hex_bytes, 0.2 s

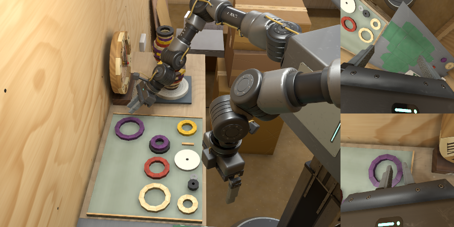R -166 1004 1048, -68 71 -18, -26 0 97, 25. L 118 696 479, 0 100 0, 37 0 -93, 110. Base. Camera 1091, 0 70 71, 100 0 0

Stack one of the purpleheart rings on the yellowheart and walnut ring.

7A17FD8C1800800800C58800800800800800800000800800800
